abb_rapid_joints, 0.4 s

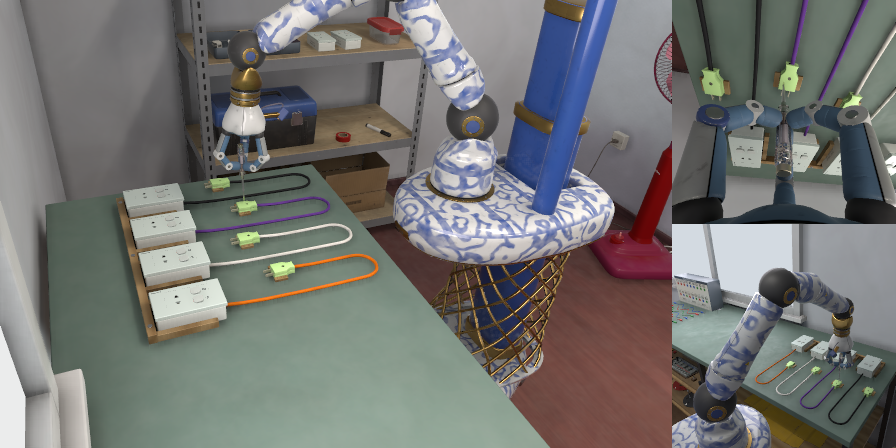R joints 33 29 25 94 -13 55 -75, 544 -125 101, 8 0 -100, 34 94 3, 7, tips 0 -11 131, 9 7 131, -11 7 131. Torso joints 430. Base. Camera 831 964 686, -36 -76 -54, -92 40 5
MoveAbsJ [33.4,29.4,24.5,94.4,-13.0,54.8,-74.7], vmax, fine, tool0;
g_MoveTo 7.5;
Set_thumb [0.0,-11.1,131.1];
Set_index [8.7,6.5,130.8];
Set_middle [-10.9,7.4,130.7];
Set_torso [429.5];
Set_base [0.0,0.0,0.0];

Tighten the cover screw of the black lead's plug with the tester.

MoveAbsJ [31.8,28.7,23.0,95.2,-12.5,54.3,-68.8], vmax, fine, tool0;
g_MoveTo 0.0;
Set_thumb [-1.0,-1.1,125.1];
Set_index [-7.5,0.8,119.8];
Set_middle [11.9,-4.8,105.8];
Set_base [0.0,0.2,0.0];
